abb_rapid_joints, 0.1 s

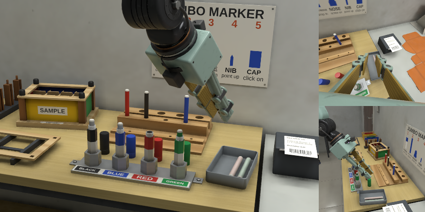R joints 34 40 114 -13 -16 9, 807 -492 165, 59 -32 -75, -48 -88 -1, 28. Torso joints 144. Camera -163 -594 508, 92 23 -33, 25 -97 2
MoveAbsJ [33.7,39.9,114.4,-12.9,-16.4,8.9], vmax, fine, tool0;
g_MoveTo 28.5;
Set_torso [144.1];

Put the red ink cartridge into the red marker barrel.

MoveAbsJ [29.2,39.3,109.3,-5.0,-3.8,4.7], vmax, fine, tool0;
